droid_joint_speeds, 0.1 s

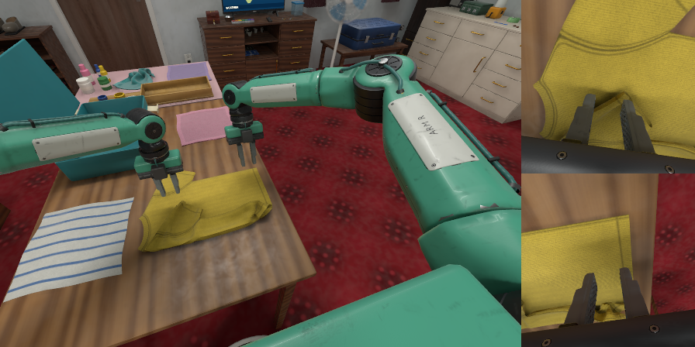R joints 97 21 -115 67 119 -88 40, 657 -151 75, -35 -1 -94, 1 -100 0, 26. L joints 96 24 -109 86 103 -78 58, 616 100 65, -13 1 -99, 0 -100 -1, 29. Torso joints 560. Base. Head -18 46. Camera 133 -25 572, 66 -21 -72, -31 -95 0

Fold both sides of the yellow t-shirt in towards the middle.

[-0.15, -0.12, 0.02, -0.37, 0.09, -0.18, -0.17, 0.77, -0.19, -0.34, 0.13, -0.94, 0.15, -0.28, -0.57, 0.73, 0.004, 0.000, 0.000, 0.00, 0.00, 0.00]
